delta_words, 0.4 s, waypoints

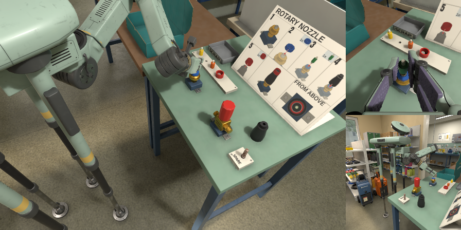R 111 566 695, 42 57 71, 86 0 -50, 17. Base. Camera 1543, 3 79 61, 100 -4 0

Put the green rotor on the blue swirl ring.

R right 2 down 7 close 5 B500500500
